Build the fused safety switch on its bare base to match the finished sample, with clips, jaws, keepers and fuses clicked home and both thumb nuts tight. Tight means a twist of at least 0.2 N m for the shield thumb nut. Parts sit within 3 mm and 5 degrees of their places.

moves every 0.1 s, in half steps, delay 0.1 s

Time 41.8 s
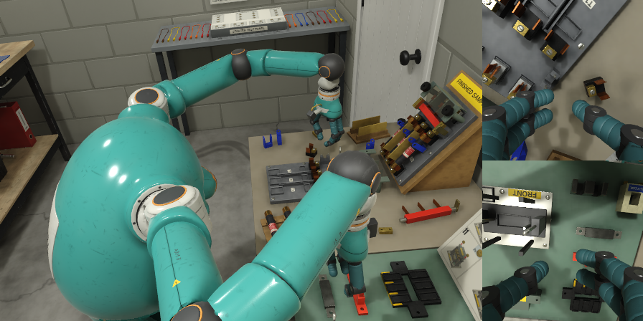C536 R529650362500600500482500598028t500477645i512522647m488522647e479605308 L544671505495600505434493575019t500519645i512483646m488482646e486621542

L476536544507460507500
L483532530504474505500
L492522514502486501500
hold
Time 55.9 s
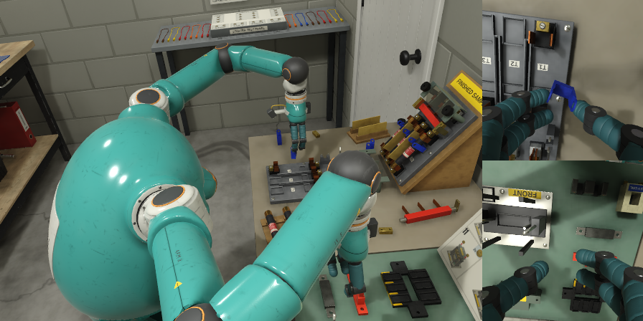C536 R530650362500600500482500598028t500477645i512522647m488522647e479606308 L524670499498600499486501599020t500518645i512479646m488483645e475620554

L517506473498476499500
L508506489498488499500
hold
L500500500
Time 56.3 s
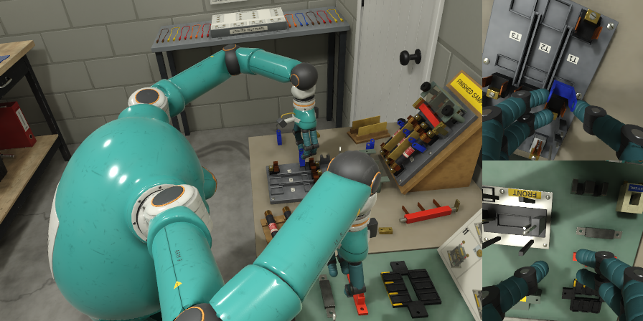C536 R530650362500600500482500598028t500477645i512522647m488522647e479606308 L528672493499600498465502594020t500518645i512479646m488483645e480620550

hold
L500502500
L502516501
L502528501
L502528501
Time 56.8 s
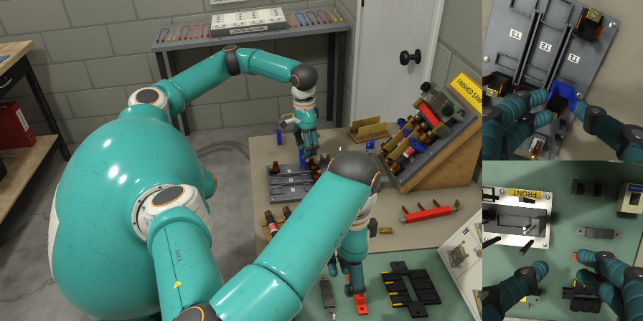C536 R529650362500600500482500598028t500477645i512522647m488522647e479606308 L528673493499600498465502594020t500518645i512479646m488483645e480621550

L500518500
L501512498
L500508500
L500504500
